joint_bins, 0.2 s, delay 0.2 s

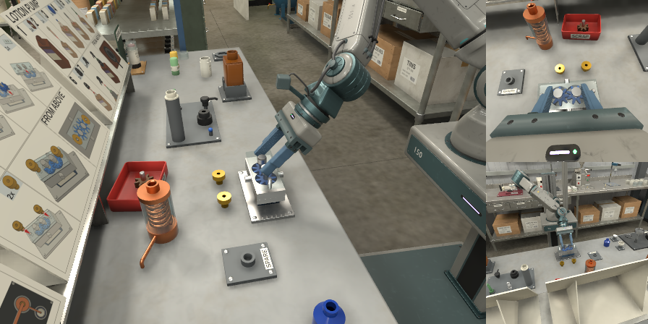R joints 56 49 73 132 -123 44 -81, 579 20 891, 69 3 -73, 4 -100 0, 55. Torso joints 460. Base. Camera 681 594 1296, -8 -81 -57, -99 13 -4

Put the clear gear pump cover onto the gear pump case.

128 129 127 128 126 129 129 104 128 128 128 128
